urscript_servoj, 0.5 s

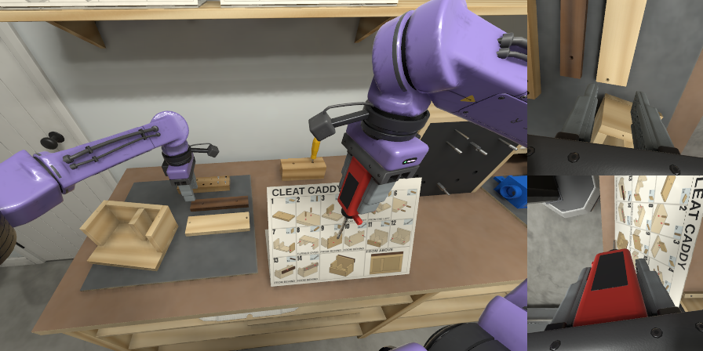R joints 154 65 71 123 7 -139 -156, 316 -238 394, 0 -1 -100, 100 0 0, 46. L joints 112 13 63 65 -32 -96 153, 598 73 195, 0 0 -100, -98 18 0, 40. Torso joints 784. Base. Head -15 43. Camera 130 -23 656, 70 -19 -68, -27 -96 0
servoj([2.6841, 1.1310, 1.2333, 2.1428, 0.1234, -2.4336, -2.7158]) # right
rq_move(130) # right
servoj([1.9548, 0.2327, 1.0926, 1.1403, -0.5556, -1.6803, 2.6757]) # left
rq_move(148) # left
set_torso([0.784])
set_base([0.000, 0.000, 0.0000])
set_head([-0.2700, 0.7501])

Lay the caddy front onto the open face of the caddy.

servoj([2.6864, 1.1246, 1.2336, 2.1376, 0.1283, -2.4352, -2.7141]) # right
rq_move(156) # right
servoj([1.8288, 0.2444, 1.0687, 1.1614, -0.6984, -1.5239, 2.5552]) # left
rq_move(15) # left
